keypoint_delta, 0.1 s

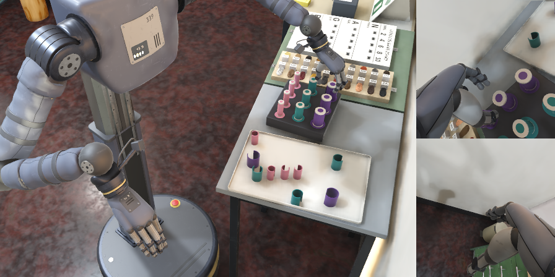R -175 951 617, 0 100 0, 74 0 -67, 96, tips 15 -12 123, 21 106 124, 4 106 125, -13 107 122, -28 104 102. L 392 1073 1287, 1 100 0, -79 0 61, 51, tips 15 -14 124, 24 -79 125, 6 -80 125, -10 -40 63, -22 -39 59. Base. Camera 1234, -2 72 69, 100 3 0

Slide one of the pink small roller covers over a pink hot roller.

R500501500 L474511455505500498493500498t500500500i500499500m500500500r500500502l500500500 B500500500
